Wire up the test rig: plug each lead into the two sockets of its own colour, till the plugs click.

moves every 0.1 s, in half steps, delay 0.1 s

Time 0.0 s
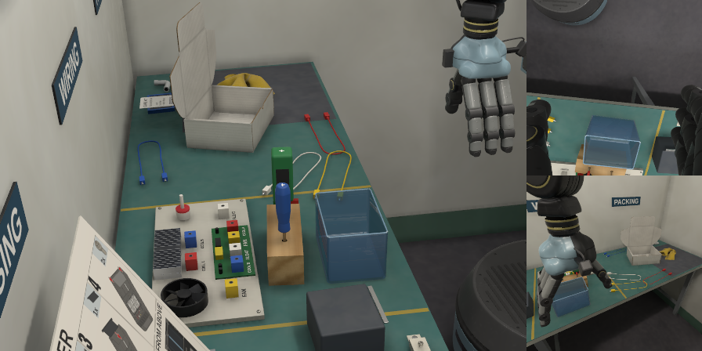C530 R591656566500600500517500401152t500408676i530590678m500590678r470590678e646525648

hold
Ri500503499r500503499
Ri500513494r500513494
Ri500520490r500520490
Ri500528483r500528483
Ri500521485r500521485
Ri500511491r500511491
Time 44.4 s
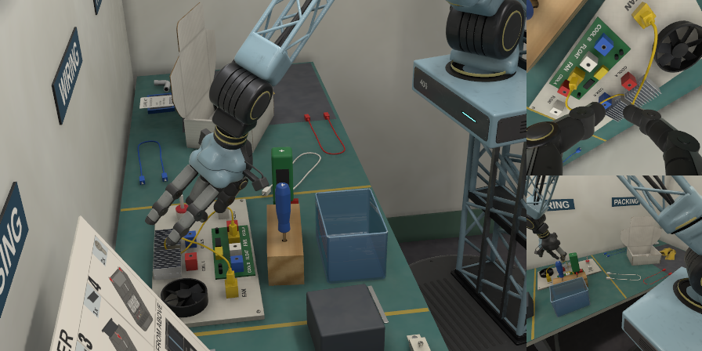C530 R464687551475595521427496432021t500477676i530624657m500521678r470624657e557552590

R497500604491554490500
R513504603490552492500
R527504601488552493500
R539502596488550495500
R551504591490544495500
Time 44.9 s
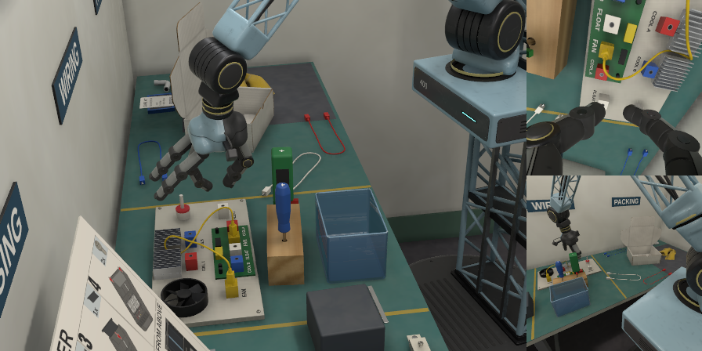C530 R468688579492598519403497476021t500477676i530625657m500521678r470625657e553547603

R558508587490542495500
R560512585490542497500
R564516583490540497500
R566520579492538500500
R566526577492538500500
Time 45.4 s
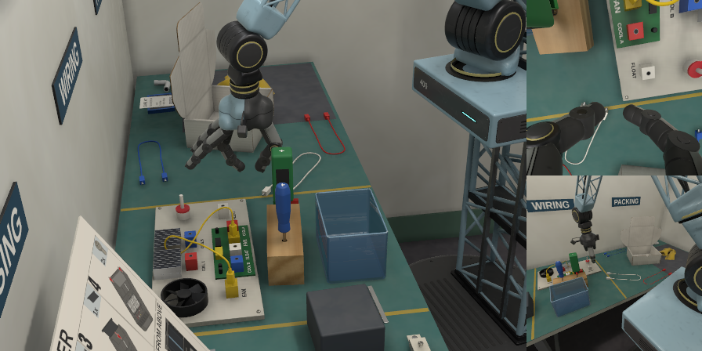C530 R484691602500599510401498515021t500477676i530625657m500521678r470625657e558537615

R564538571490540499500
R559548565490540501500
R546552548492534502500
R533550530494528502500
R519540515496522502500
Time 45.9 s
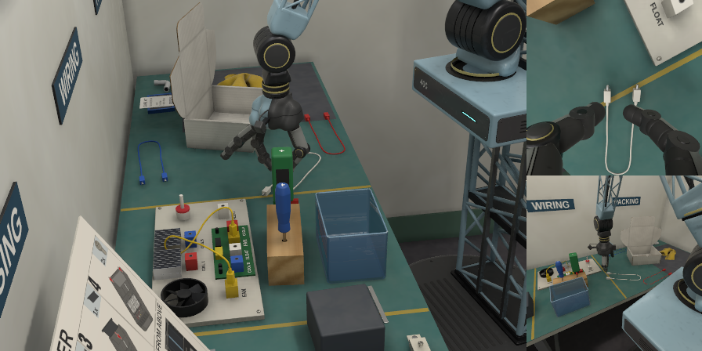C530 R500704618500600501414500550021t500477676i530625657m500521678r470625657e557535624

R510524506498514502500
R504512502498506500500
R500504500
hold
hold
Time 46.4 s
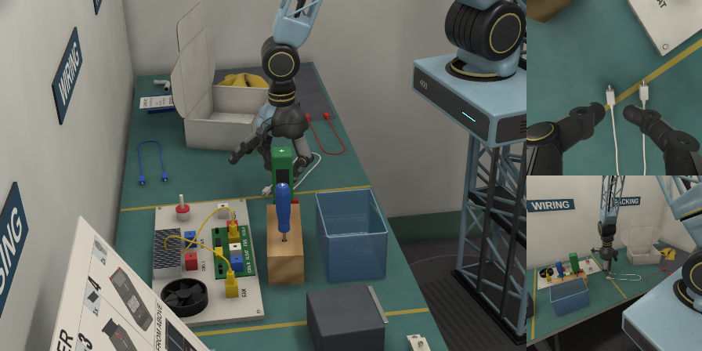C530 R501708619500600500417500556021t500477676i530625657m500521678r470625657e554536625

R502508500500496500500
R504520502500490500500
R506532502500486500500
R508536502500484500500
R506538502500486500500
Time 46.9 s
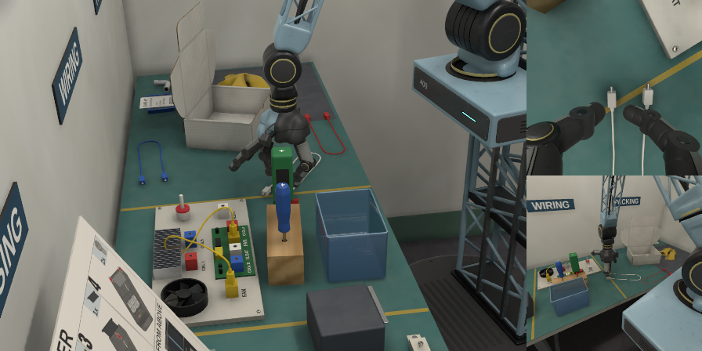C530 R502713619500600500413500549021t500477676i530625657m500521678r470625657e551538625

R504534500500490500500
R502526500
R500516500t500501500m500498500
R500508502t500504500m500495500
R500504500
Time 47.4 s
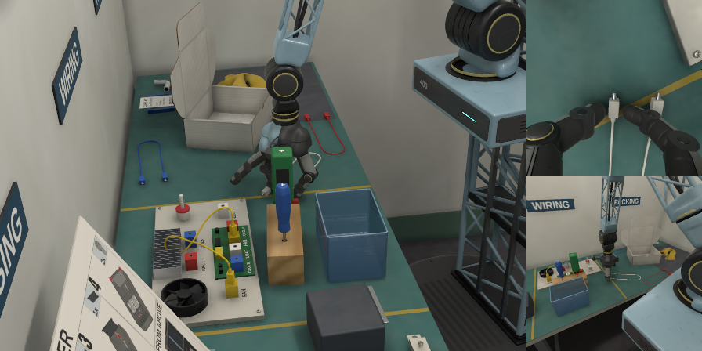C530 R503719619500600500410500544019t500477676i530625657m500520678r470625657e545543625

Rt500504500m500495500
R500506500t500504500m500495500
Rt500505500m500495500
Rm500495500
R498508502t500505500m500499500
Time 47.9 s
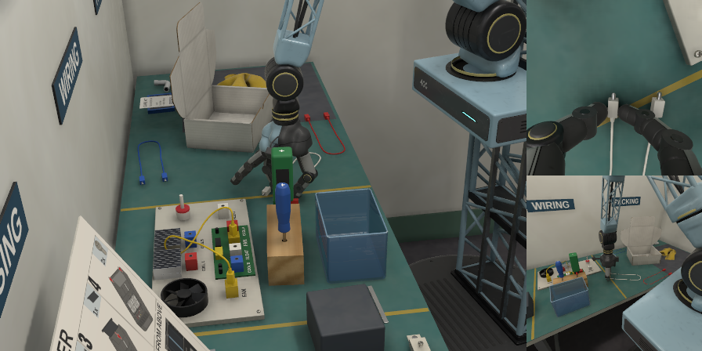C530 R503719619501600499410501544011t500480676i530625657m500514679r470625657e545542625

Rt500503499i500499501m500496498r500499501
R498510500t500506497i500496504m500491496r500496504
Rt500510496i500493506m500485494r500493506
Ri500493506r500493506
Ri500492506m500487495r500492506
R496506502i500492506m500488495r500492506
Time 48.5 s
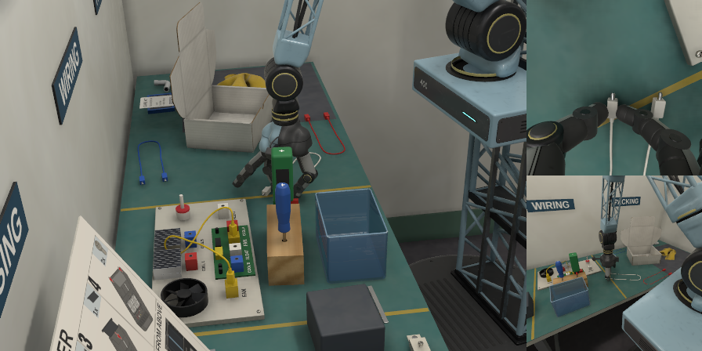C530 R503719619501600499410501544008t500480675i530618663m500512677r470618663e544543625

R494496500500504504500i500492506r500492506
R488480495498512504500i500492505r500492505
R471460481494524506500i500492505r500492505
R448448467492536508500i500492505r500492505
R430452458492542508500i500492505r500492505
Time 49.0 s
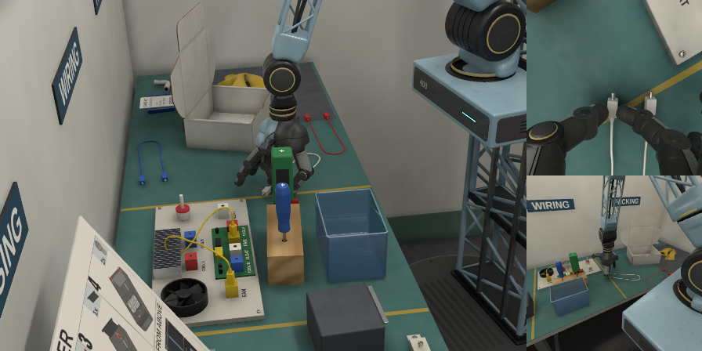C530 R500715618498600497415500552008t500481675i530607670m500512678r470607670e547540626

R422458452490544507500
R421464448490544509500
R418468450491544512500
R419476448493544512500
R421486448493542512500
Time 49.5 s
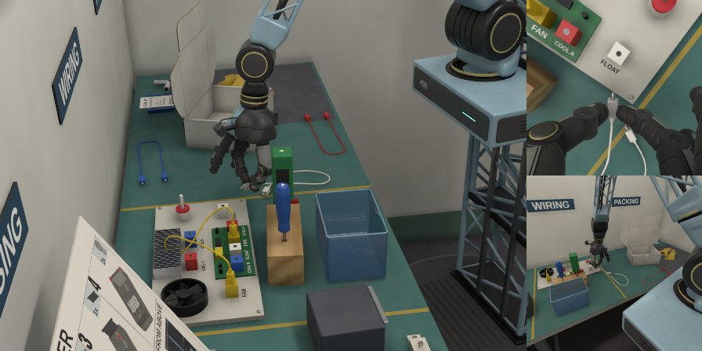C530 R477703604487599491446500584008t500481675i530599675m500512678r470599675e551541617

R432502457495536510500
R448514467495528510500
R471520481498520508500
R488520493500512506500
R498512500500506504500
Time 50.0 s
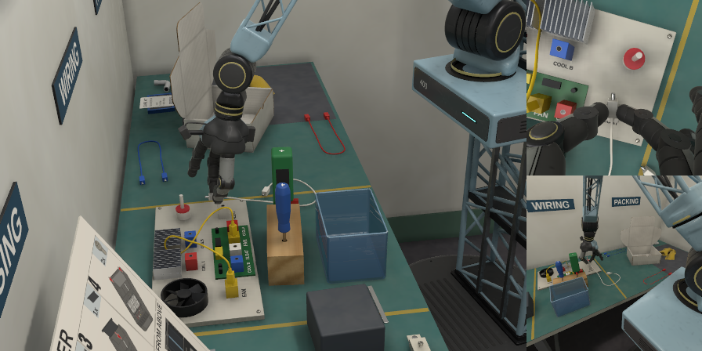C530 R463705595478597493470501595008t500481675i530599675m500512678r470599675e549546608

hold
hold
hold
R500504498
R502508498
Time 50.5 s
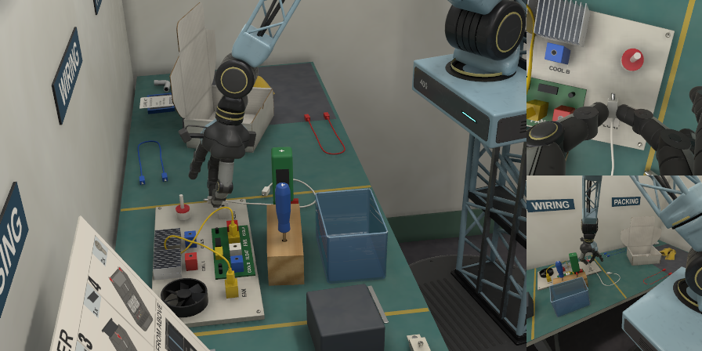C530 R463706595476597493473500596008t500481675i530599675m500512678r470599675e549547607

R502512498
R500514500
R498512500
R496512500
R496512498498500506500
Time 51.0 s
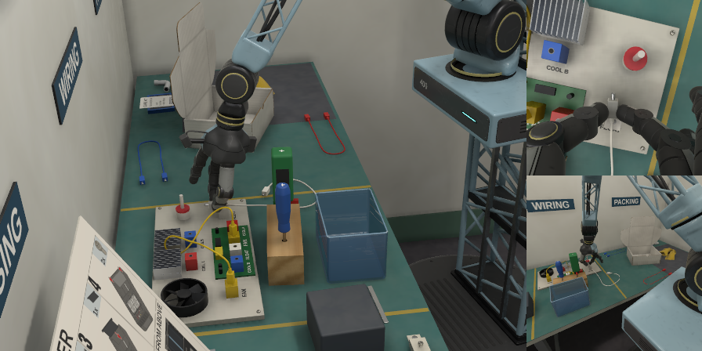C530 R462709594476597493473500596008t500481675i530599675m500512678r470599675e546549606

R494514498495500512500
R496512500495500516500
R498512502495500518500
R502514500493500518500
R506514502493500516500
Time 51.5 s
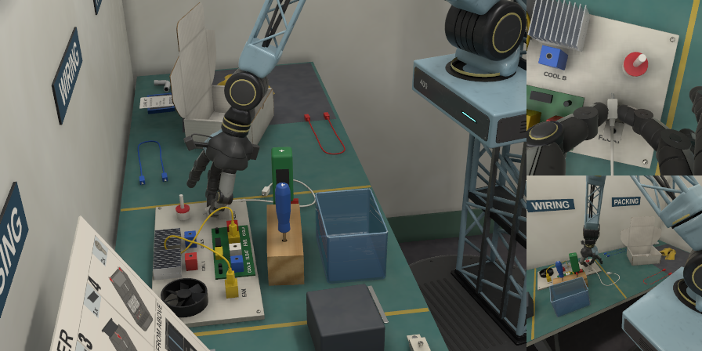C530 R461712594466594490473500596008t500481675i530599675m500512678r470599675e543549613

R504508502497500510500
hold
hold
hold
R496488498t500512495i500502498m500481491r500502498
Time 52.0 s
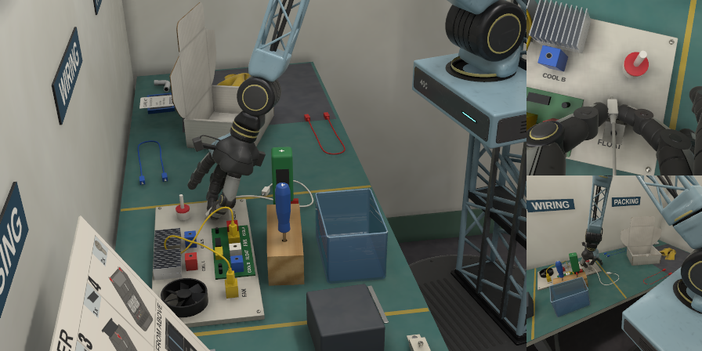C530 R461714594459591489473500596008t500481675i530599675m500512678r470599675e539549621

R490476495500498500500t500524488i500504497m500465479r500504497
R490468497500494496500t500536479i500502498m500450462r500502498
R494466500505490490500t500536478i500498501m500448460r500498501
R498448492509480480500t500536479i500495502r500495502e542480464
R501428486513472475500i500495502r500495502e543478474
